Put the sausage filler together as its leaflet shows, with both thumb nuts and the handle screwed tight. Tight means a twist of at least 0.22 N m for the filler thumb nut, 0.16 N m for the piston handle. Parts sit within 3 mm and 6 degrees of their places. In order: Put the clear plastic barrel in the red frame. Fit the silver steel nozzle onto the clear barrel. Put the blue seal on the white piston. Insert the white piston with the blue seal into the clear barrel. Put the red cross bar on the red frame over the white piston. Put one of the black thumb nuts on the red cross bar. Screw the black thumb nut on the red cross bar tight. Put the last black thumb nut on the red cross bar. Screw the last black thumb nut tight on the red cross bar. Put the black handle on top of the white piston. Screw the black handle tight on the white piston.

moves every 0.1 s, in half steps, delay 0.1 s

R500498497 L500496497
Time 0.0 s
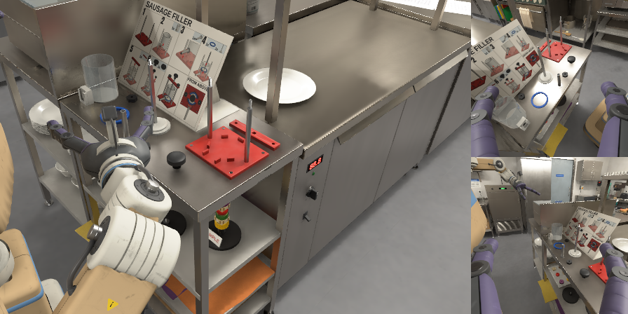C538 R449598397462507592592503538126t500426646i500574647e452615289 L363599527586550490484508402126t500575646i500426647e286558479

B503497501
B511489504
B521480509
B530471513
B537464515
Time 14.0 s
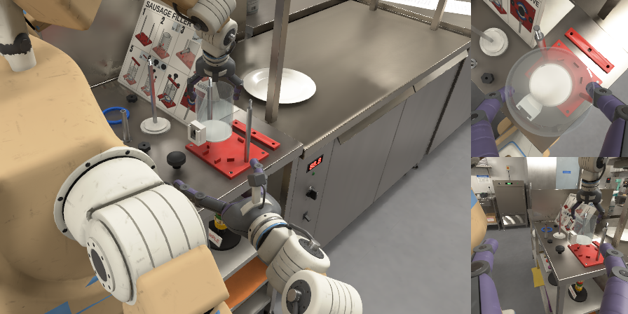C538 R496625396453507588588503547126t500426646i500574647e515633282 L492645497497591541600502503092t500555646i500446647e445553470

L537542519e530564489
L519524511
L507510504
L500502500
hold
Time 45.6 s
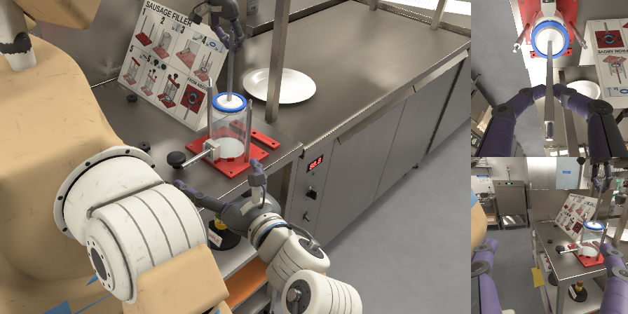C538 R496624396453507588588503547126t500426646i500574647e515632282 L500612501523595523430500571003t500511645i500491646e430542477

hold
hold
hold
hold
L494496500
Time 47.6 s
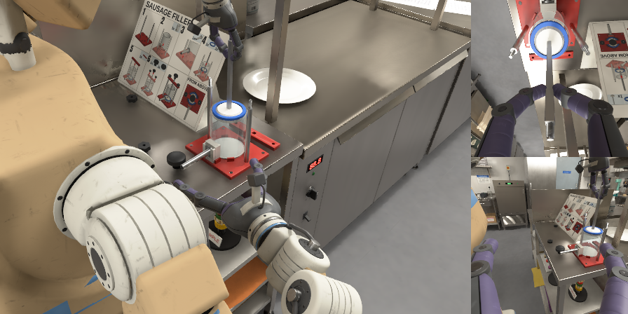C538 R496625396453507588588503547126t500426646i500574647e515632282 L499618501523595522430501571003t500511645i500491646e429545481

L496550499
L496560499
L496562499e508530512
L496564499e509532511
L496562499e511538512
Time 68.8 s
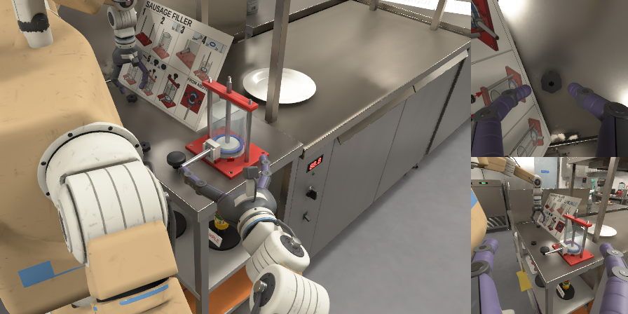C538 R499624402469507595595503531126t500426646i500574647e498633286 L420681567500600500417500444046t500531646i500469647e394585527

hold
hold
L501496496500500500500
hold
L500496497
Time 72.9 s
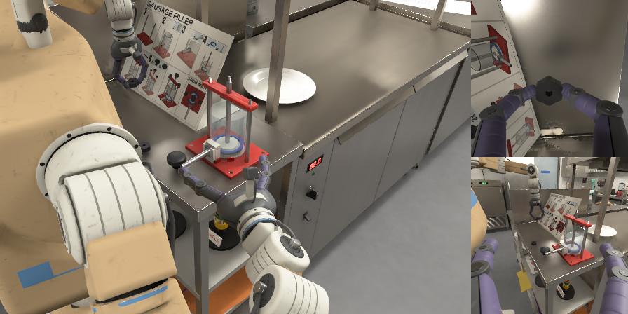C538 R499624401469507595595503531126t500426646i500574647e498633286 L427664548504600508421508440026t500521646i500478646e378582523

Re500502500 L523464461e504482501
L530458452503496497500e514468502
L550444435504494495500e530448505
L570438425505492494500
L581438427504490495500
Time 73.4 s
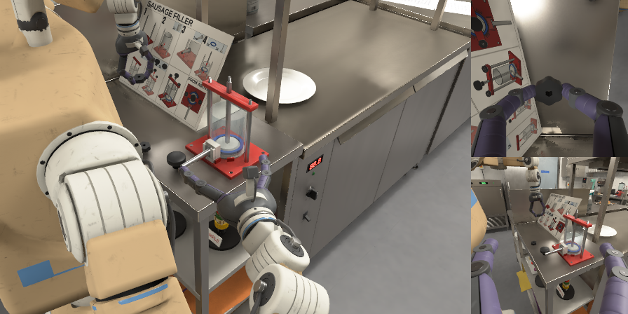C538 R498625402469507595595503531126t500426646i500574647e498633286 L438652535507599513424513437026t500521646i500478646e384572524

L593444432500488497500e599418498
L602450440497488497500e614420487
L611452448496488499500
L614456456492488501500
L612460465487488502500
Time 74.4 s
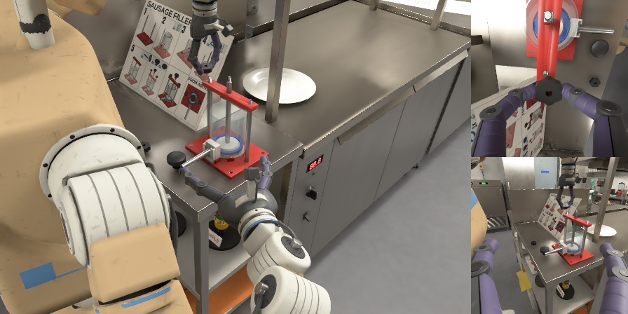C538 R499625401469507595595503531126t500426646i500574647e497633286 L485633515500600502438502422026t500521646i500478646e431551513

L498500499
hold
hold
hold
hold
L497498500
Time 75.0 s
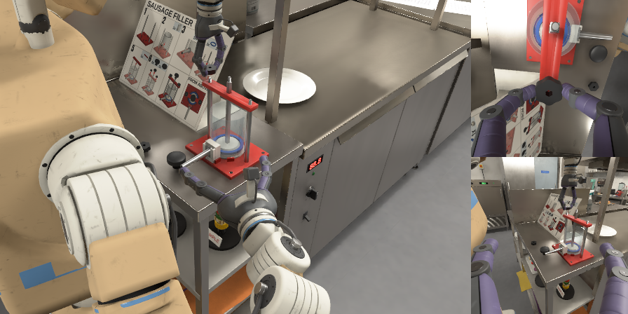C538 R499625401469507595595503531126t500426646i500574647e497633286 L486634515501600500439500421026t500521646i500478646e433552512

L496498502
hold
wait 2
L497506497500500503500
L497516497
L498518499500498500500
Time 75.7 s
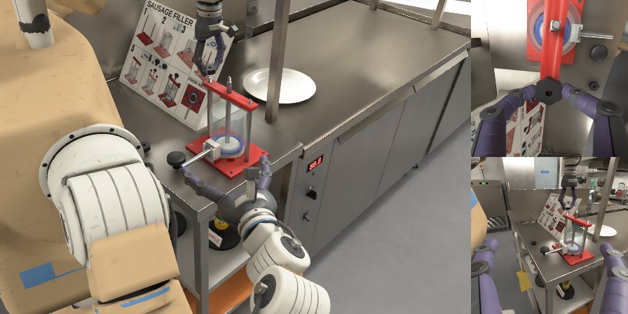C538 R499624401469507595595503531126t500426646i500574647e497633286 L486635515500600500439500421026t500521646i500478646e434553512

L498514499
L497512500
L496510499500508500500
L497504500500550500500e505492494
L496500499500594500500
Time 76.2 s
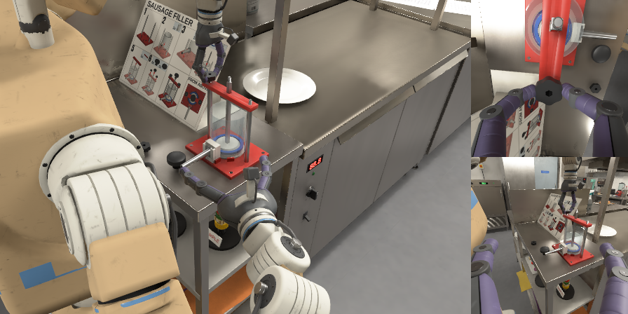C538 R499624401469507595595503531126t500426646i500574647e497633286 L486639515500600500438500422026t500521646i500478646e434555513

L496500499500614500500
L497500500500620500500
L497500500500620500500
L497500500500620500500e504502498
L497500500500620500500
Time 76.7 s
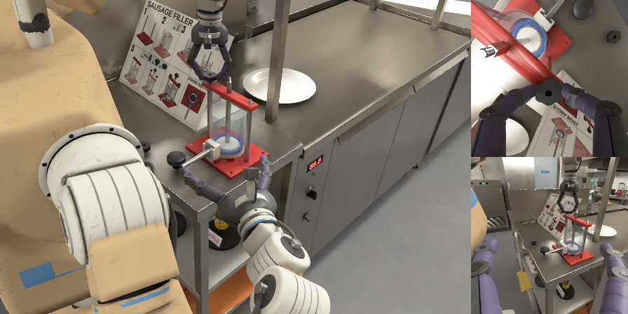C538 R499624401469507595595503531126t500426646i500574647e497633286 L486640515500600500402500519026t500520646i500478646e434552512

L497500500500622500500e506506500
L498500499500618500500
L497500497500620500500e506504500
L497500497500620500500
L498500499499622502500e506506500
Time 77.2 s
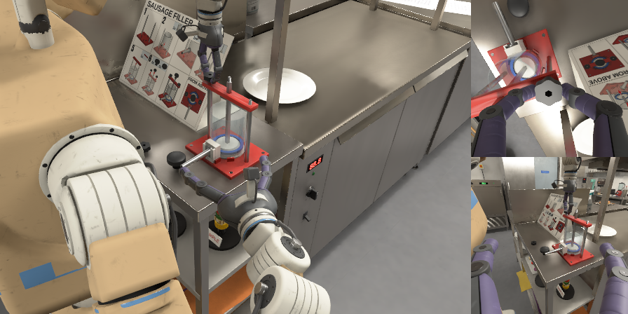C538 R499624401469507595595503531126t500426646i500574647e497633286 L486640515500600500475500597026t500521646i500478646e434552511

L497500497500618500500
L497500497500618500500e504502498
L497500497500622500500e506506500
L497500497500622500500
L497500497500620500500e506504500
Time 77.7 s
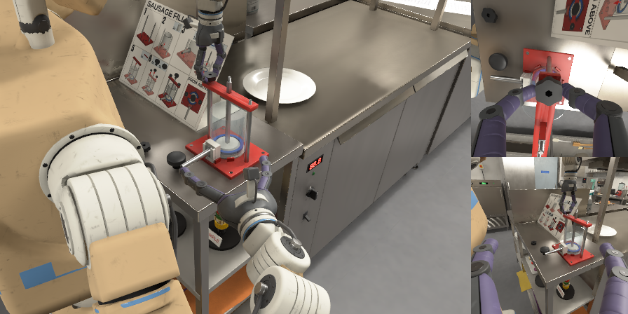C538 R499625401469507595595503531126t500426646i500574647e497633286 L487640515500600500567500574026t500521646i500478646e434552511

L497500497500622500500
L496500499500620500500e506504500
L496500499500620500500
L496500499500618500500e506506500
L496500499502618501500
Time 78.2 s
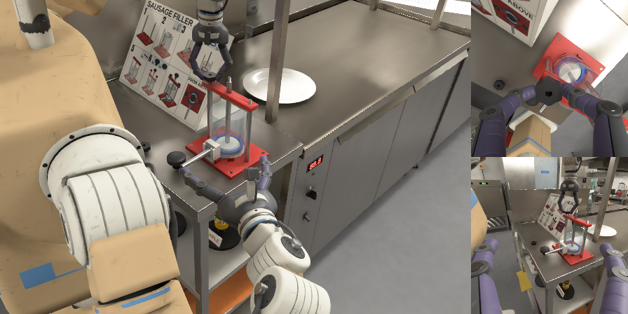C538 R499624401469507595595503531126t500426646i500574647e497633286 L487640515500600500593500462026t500521646i500478646e434552511

L496500499502618501500e506504500
L496500499500622500500
L496500499499622502500
L496500499500612500500e505500497
L496500499500570500500
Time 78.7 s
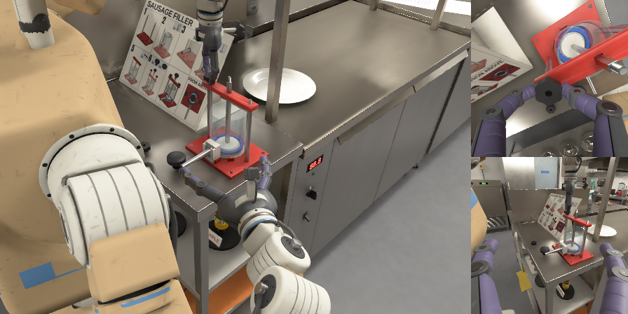C538 R499624401469507595595503531126t500426646i500574647e497633286 L487640515500600500519500402026t500521646i500478646e435551511

L496500499500526500500
hold
hold
L497498500500498500500t500490496i500514496
L496496502500492500500t500497499i500505499
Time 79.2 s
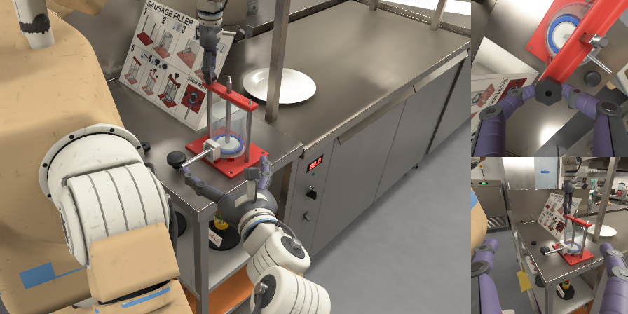C538 R499624401469507595595503531126t500426646i500574647e497633286 L486640515500600500487500401026t500521646i500478646e435551511

L496496502500478500500t500501500i500499500
L496498502500460500500t500503500i500497500
L497498500500428500500t500504500i500496500
L498496499501398498500i500496500
L497498500500388500500i500499500
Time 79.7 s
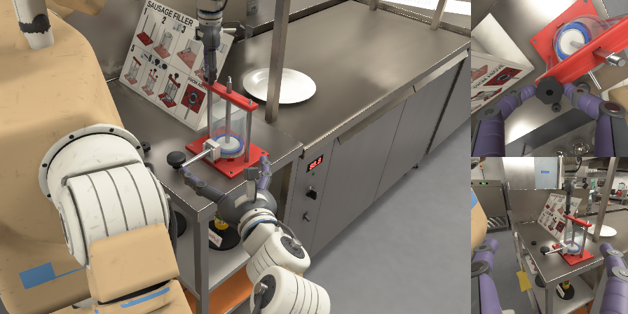C538 R499624401469507595595503531126t500426646i500574647e497633286 L486640515500600500529500404034t500525646i500475646e434552512

L496498499500386500500
L497498497500382500500t500502500i500501500e506506500
L497496497500384500500i500499500
L497496497502382501500e505500497
L498498499502384501500
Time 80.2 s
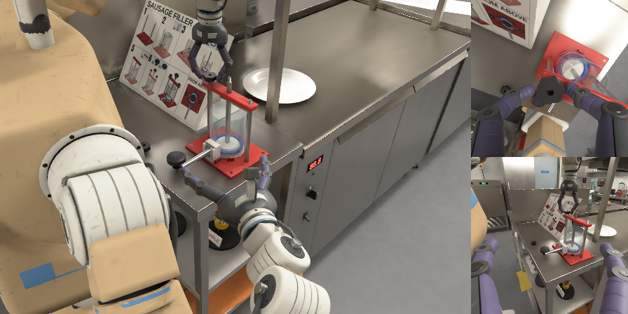C538 R499624401469507595595503531126t500426646i500574647e497633286 L486640515500600500598500480037t500528646i500474646e434555513

L498498499501384498500e505498497
L498498499501382498500
L497498497500386500500e504496495
L497498497500384500500
L498496499500384500500e504500498
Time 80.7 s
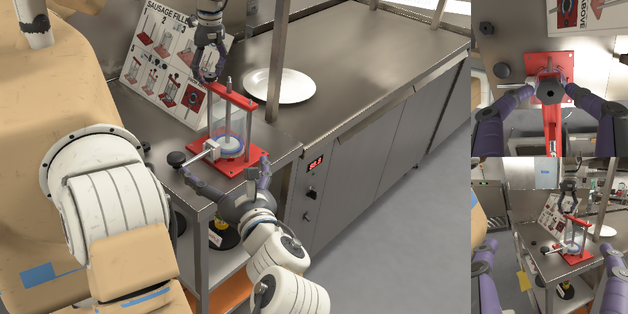C538 R499624401469507595595503531126t500426646i500574647e497633286 L486640515499600500563500577038t500528646i500473646e434555513

L497498500500384500500e505498497
L498498499500384500500e503498497
L498498499500382500500e504502498
L498496499501382498500
L497498500501384498500e504500498
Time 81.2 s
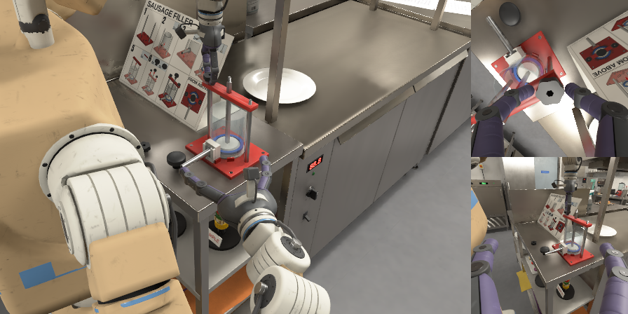C538 R499624401469507595595503531126t500426646i500574647e497633286 L487640515499600500462500592038t500528646i500473646e435555513

L497498500500384500500
L498496499500384500500e507498495
L498498499500382500500
L497498497500384500500e503498497
L496498499501384498500
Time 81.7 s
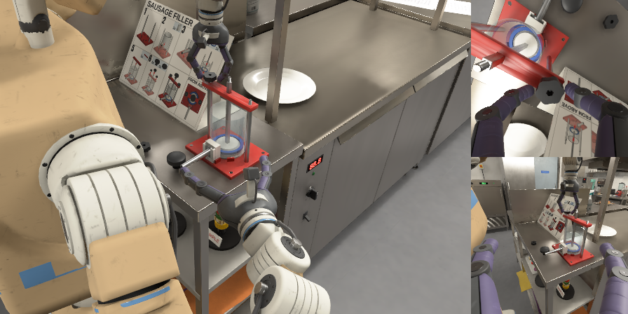C538 R499624401469507595595503531126t500426646i500574647e497633286 L487640515499600500400499510038t500528646i500473646e435556513

L497498500501390498500e500496497
L497498500498430499500
L498496499500474500500
hold
hold
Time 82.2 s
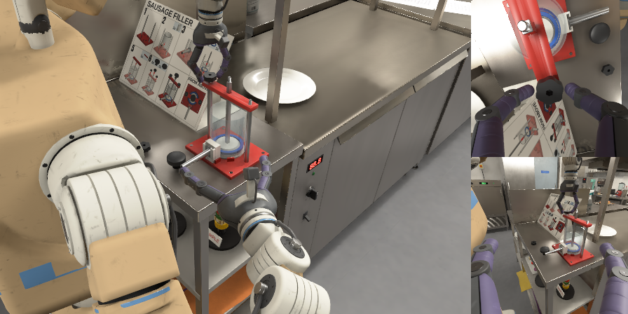C538 R499624401469507595595503531126t500426646i500574647e498633286 L487640515499600500414499449038t500528646i500473646e435555513

L496498499500504500500t500494500i500505500
L496498499498510499500t500488500i500511500
L497498500498520499500t500492500i500508500
L498498499500534500500t500498499i500505499
L498498499500566500500t500493496i500512495
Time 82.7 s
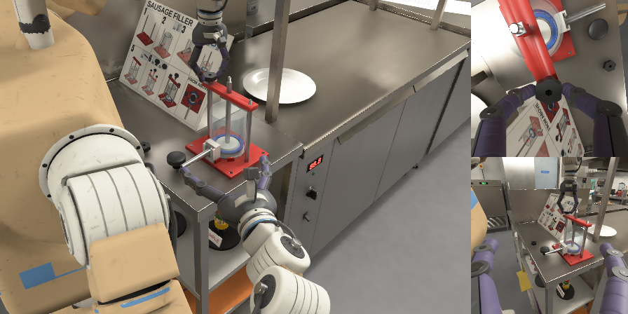C538 R499624401469507595595503531126t500426646i500574647e498633286 L486640515499600500409499458029t500523647i500476647e434555513

L498498499500598500500t500488494i500519492e505482488
L497498497500612500500t500488495i500517493
L497496497500618500500t500486496i500518494e504494495
L497496497500618500500
L497496497500618500500e503502500
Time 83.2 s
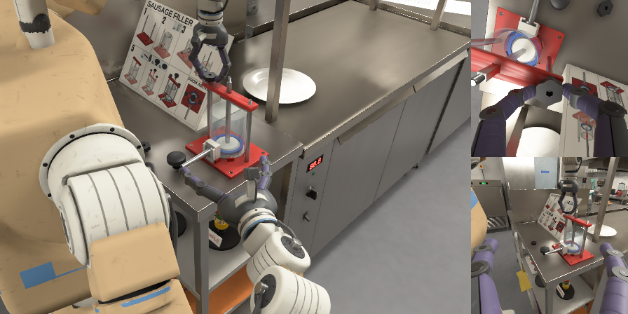C538 R499624401469507595595503531126t500426646i500574647e497633286 L487640515499600500412499548027t500522646i500478646e435552511

L497496497500618500500
L497498497500618500500e504502498
L497496497500618500500
L495496496500618500500e504502498
L495498496500618500500e503508503
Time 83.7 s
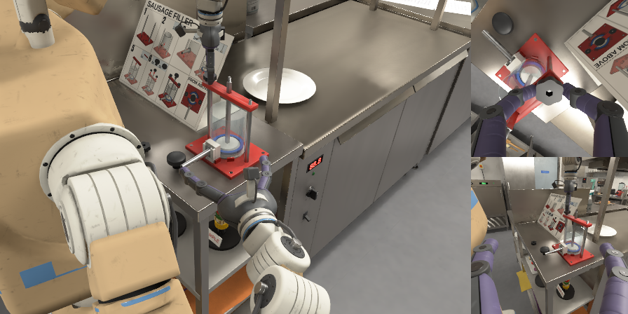C538 R499624401469507595595503531126t500426646i500574647e497633286 L487640515500600500503500600027t500522646i500478646e434551511

L496498499500616500500
L496496499500618500500e506504500
L496496499500618500500
L496498499499618502500e504504498
L496498499500616500500
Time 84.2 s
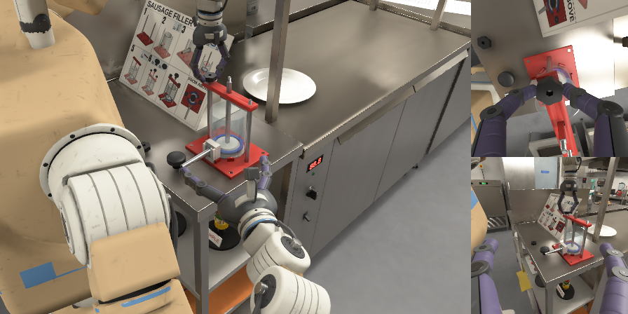C538 R499625401469507595595503531126t500426646i500574647e497633286 L486640515500600500594500534027t500522646i500478646e434552512

L496498499500618500500e504506501
L496496499500616500500
L496498499500618500500e506504500
L496498499500618500500
L496498499500616500500e505500497
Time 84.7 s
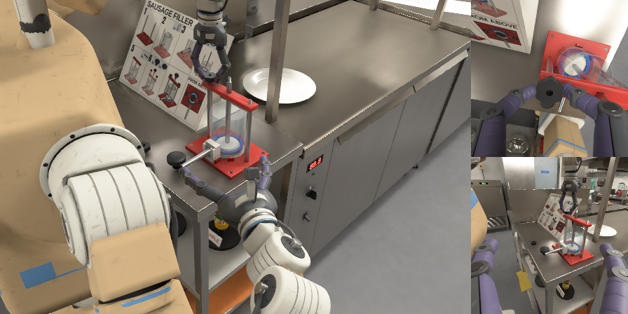C538 R499624401469507595595503531126t500426646i500574647e497633286 L486640515500600500581500442027t500522646i500478646e434552512

L496498499500618500500
L497498500500618500500
L497496500500610500500
L496496499500568500500
hold
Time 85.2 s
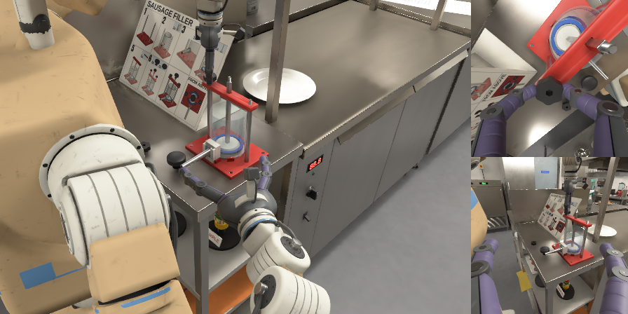C538 R499624401469507595595503531126t500426646i500574647e497633286 L486640515500600500492500400027t500522646i500478646e435550510

hold
hold
Lt500493498i500510497
L497498500500494500500t500501500i500501500
L497498500500480500500t500502500i500498500
L497498500500460500500t500504500i500496500
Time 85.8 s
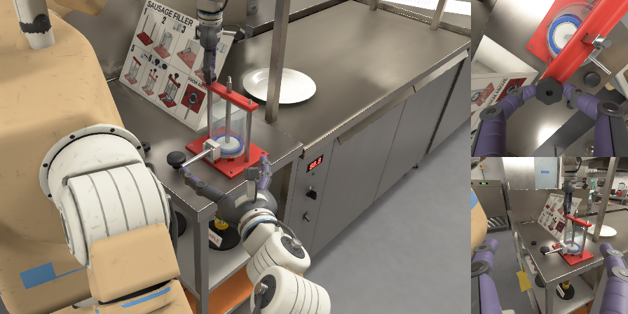C538 R499624401469507595595503531126t500426646i500574647e497633286 L486640515499600500494500400030t500524646i500477647e435550510

L497498500500428500500i500496500
L498498499501400498500t500503500
L496498499503386500500
L496496499500384500500
L497498497500382500500
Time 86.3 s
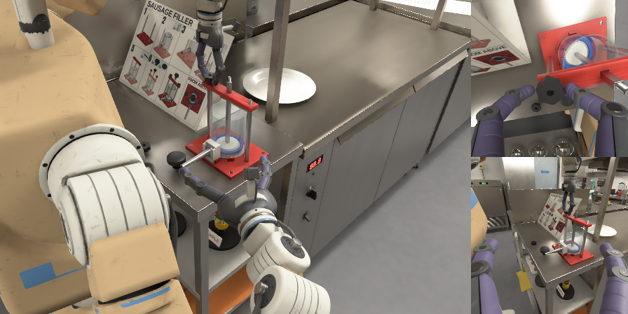C538 R499624401469507595595503531126t500426646i500574647e497633286 L486640515500600500565501424037t500527646i500473647e434553512

L498498499500384500500
L497498497500382500500e506504500
L496498499500382500500
L497496497500384500500e505498497
L498498499500384500500
